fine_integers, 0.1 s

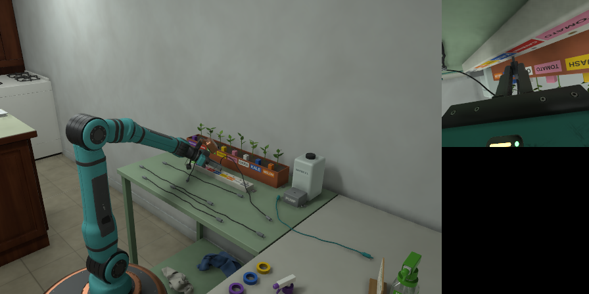R 693 50 59, 74 -46 -49, 53 85 0, 12. Base. Camera -296 -1232 816, 57 73 -37, 79 -61 1
69299,5045,5917,5778,20221,-3361,1236,0,0,0

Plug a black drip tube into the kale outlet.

69285,5065,4943,5771,20221,-3356,44,1,0,-1
